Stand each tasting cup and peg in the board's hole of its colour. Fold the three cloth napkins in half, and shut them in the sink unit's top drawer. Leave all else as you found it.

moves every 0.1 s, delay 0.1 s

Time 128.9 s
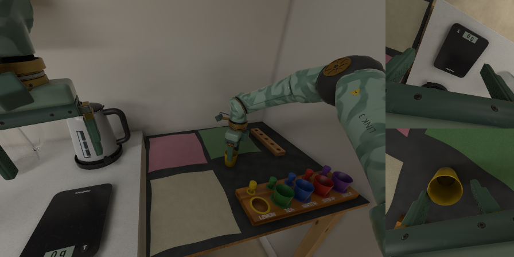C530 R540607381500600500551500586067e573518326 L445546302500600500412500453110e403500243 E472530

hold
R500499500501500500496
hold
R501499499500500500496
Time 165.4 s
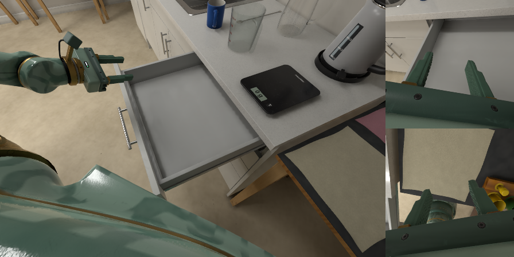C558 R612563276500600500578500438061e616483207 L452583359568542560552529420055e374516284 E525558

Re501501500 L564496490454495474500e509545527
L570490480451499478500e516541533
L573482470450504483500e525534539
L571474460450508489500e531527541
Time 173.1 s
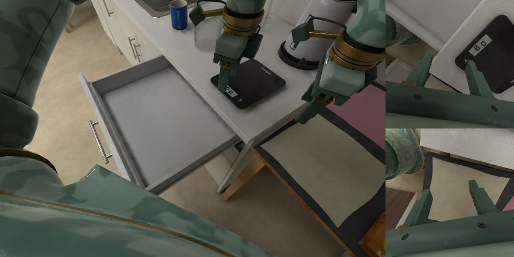C558 R563571308500600500549501587061e614516257 L523571330500600500549500587055e450517333 E525558

B515497427
B514497428
B513498431
B513498437
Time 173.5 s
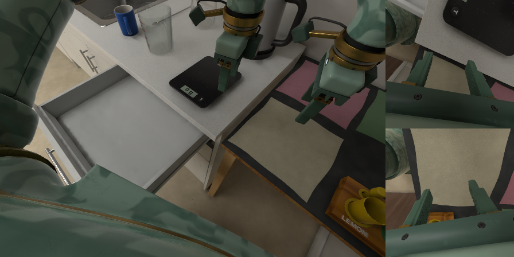C558 R563571308499600499549501587061e613516256 L523572330500600500549500587055e450517333 E525558

B511498445
B509498455
B507499467
B504500480
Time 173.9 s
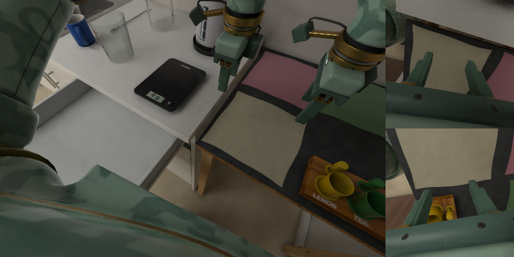C558 R563572308499600499549501587061e613516256 L523572330500600500549500587055e450517333 E525558

hold
hold
hold
hold
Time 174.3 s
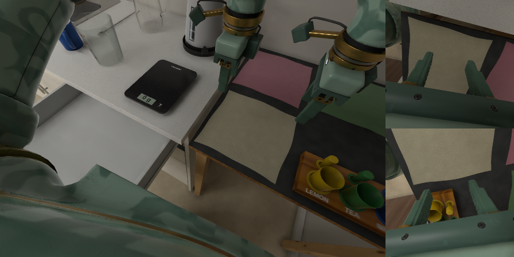C558 R563571308500600500549501587061e614516256 L523571330500600500549500587055e450517333 E525558

hold
hold
hold
E490496
E465488
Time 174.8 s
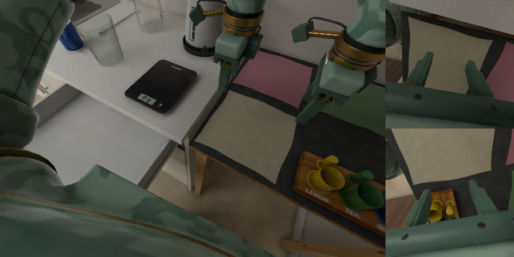C558 R563571308500600499549501587061e613516257 L523571330500600500549500587055e450517333 E525558

E435479
E416473
E417473
E440481
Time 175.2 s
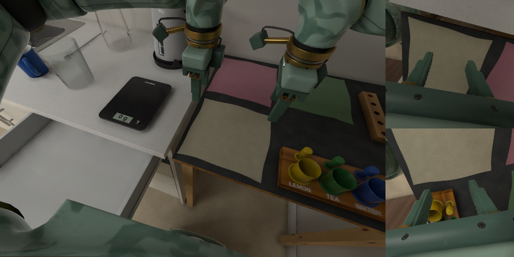C554 R545573318500600499529501596061e605517280 L501573332500600500529500596055e429518318 E512554

hold
hold
hold
hold
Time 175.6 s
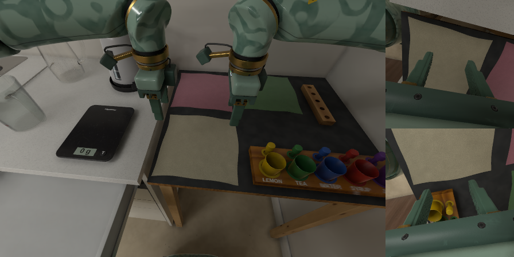C550 R527574324500600499509501600061e594518299 L481574328500600500509500600055e413520301 E500550

hold
hold
R501505499 L500505499
R502511499500500500497 L501511499
R503519500 L502519500
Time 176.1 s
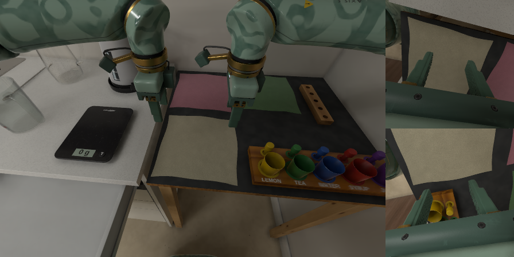C550 R527576324500600499508501600058e594520299 L480577328500600500508500600055e413521301 E500550

R504525500 L502525500
R504527499 L502527500
R504527499 L502527500
R504527499501500500500 L502528500
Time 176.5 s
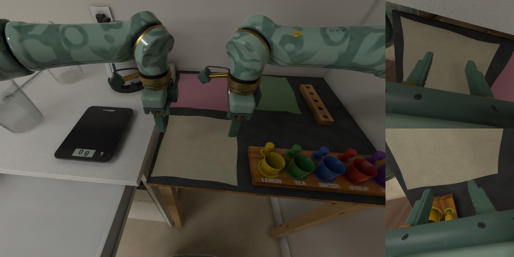C550 R528587324500600499508501600058e595525300 L481587328500600500508500600055e413526301 E500550

R504527499501501500497 L503527500500501500500
R504528499 L502527500
R503528499 L501527499
R502526499 L500526499
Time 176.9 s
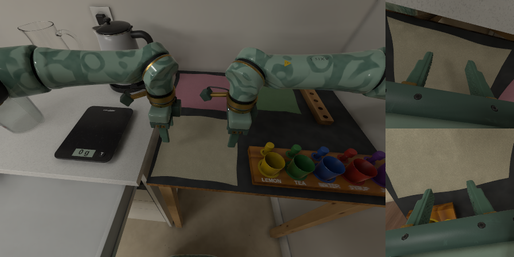C550 R530599324500600500509500600055e596532300 L482599328500600499509501600055e415534303 E500550

R501523499 L500523500
R500517500 L500517500
R500511500 L500511499
R500505499 L500505499
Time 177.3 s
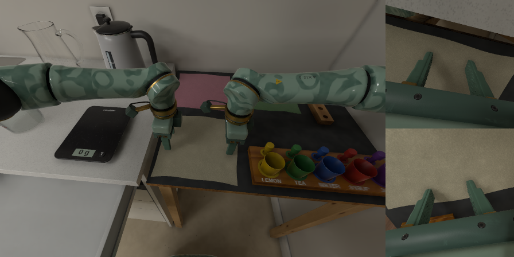C550 R530609324500600500509500600055e596538300 L482609328500600500509501600055e416540303 E500550

hold
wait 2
L500500500
R500501500 L500501500
R500502500 L500502499
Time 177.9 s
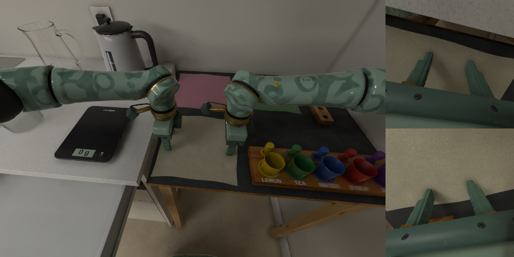C550 R530610324500600500509500600055e596539300 L482610329500600500509500600055e416541303 E500550

R500503499 L500502499
R500502499 L500502500
R500502499 L500502500
R500502500 L500502499
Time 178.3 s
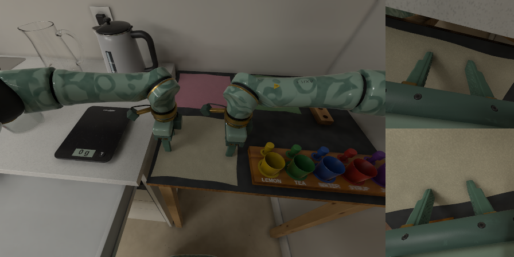C550 R530611324500600500509500600055e596539300 L482611329500600500509500600055e416542303 E500550

R500503500 L500502499
L500503500
hold
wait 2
R500502500
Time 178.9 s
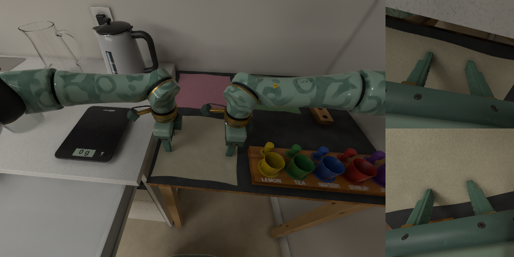C550 R530611324500600499509501600055e596540300 L482611329500600500509500600055e416542303 E500550

L500502500
hold
hold
R500502500501500500494 L500502500500500500494
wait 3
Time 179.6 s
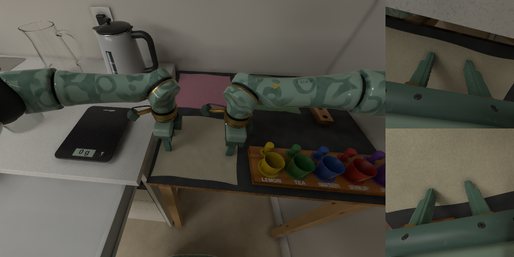C550 R530611324500600500509500600049e596540300 L482611329500600500509500600050e416542303 E500550

R500502501501500500494 L500502500500500500493
hold
L500503500
hold
R500503501501500500493 L500502500500500500493
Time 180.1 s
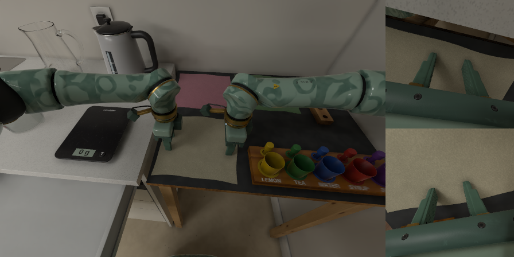C550 R530611324500600500509500600044e596540300 L482611329500600500509500600044e416542303 E500550

hold
R500502502 L500503500
hold
R500502502501500500493 L500502500500500500493
hold
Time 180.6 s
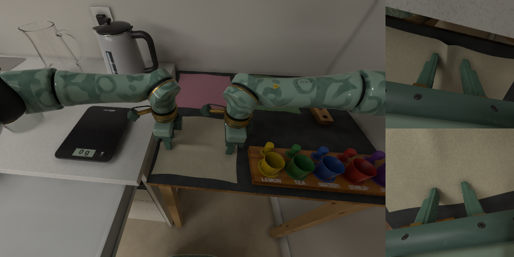C550 R530611324500600499509501600031e596540300 L482611329500600500509500600031e416542303 E500550

hold
L500503500
R500502502501500500493 L500503500500500499493
hold
R501503502 L500502501500500500500
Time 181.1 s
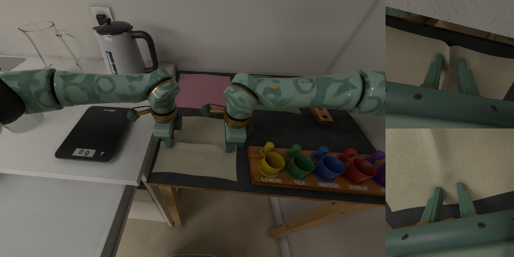C550 R530611324500600499509501600025e596540300 L482611329500600500509500600025e416542303 E500550

hold
R500503502501500500493 L500503501500500500494
R500502502
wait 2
R501503502501500500493 L500502501500500500492
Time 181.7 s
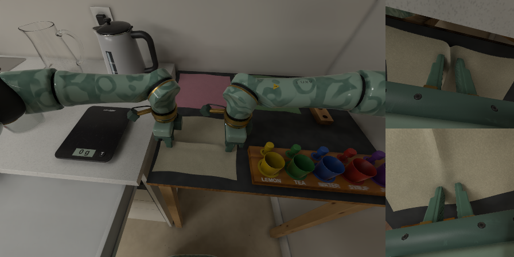C550 R530611324500600499509501600019e596540300 L482611329500600500509500600020e416542303 E500550

hold
hold
R501502502 L500503500
R501502502500500500496 L500503500500500500496
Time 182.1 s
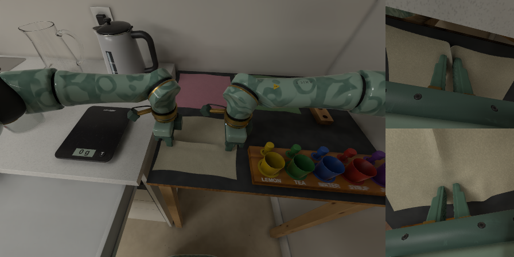C550 R530611324500600500509500600012e596540300 L483611329500600500509500600012e416542303 E500550

hold
R500503501501500500497
hold
L500502501
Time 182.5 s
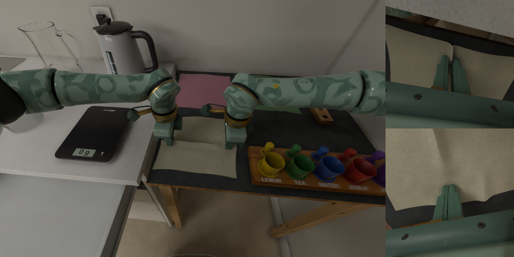C550 R530611324500600500509500600000e596540300 L482611329500600500509500600007e416542303 E500550

hold
R501502501 L500503500500500500495
hold
L500502500
hold
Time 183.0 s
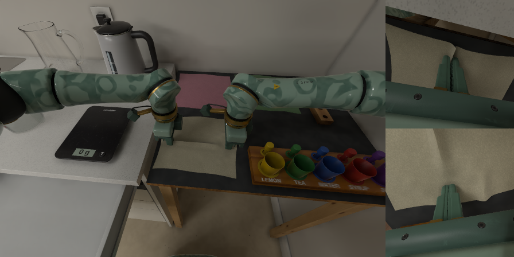C550 R530611324500600500509500600000e596540300 L482611329500600500509500600002e416542303 E500550

R500503501
hold
L500503500
hold
R500502501
hold
hold
L500502500
R500503501
hold
L500503500
R501502501
hold
hold
R500503501
L500502500
hold
L500503500
R500502501
hold
hold
L500502500
R500503501
hold
L500503500
R500502501
hold
hold
R500503501
L500502500
hold
R500502501
L500503500
hold
hold
R500503501
hold
L500502500
hold
R500502501 L500503500
hold
hold
hold
R500503501 L500502500
hold
hold
L500503500
R500502501
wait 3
R500503501
R500503501500500500515 L500503500500500500513
hold
